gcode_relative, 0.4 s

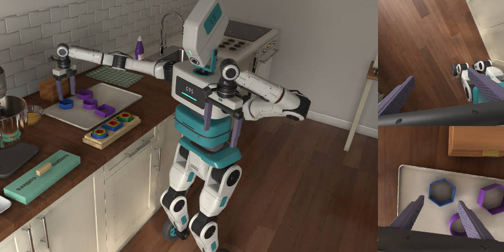R 430 -679 80, 0 2 -100, -94 -34 0, 81. L 320 360 311, 0 0 -100, 0 -100 0, 128. Base. Camera 1234 1130 1017, -61 -62 -50, -74 66 8

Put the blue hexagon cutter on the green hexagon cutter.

T1 G91 G1 X1.6 Y-9.0 Z-14.0
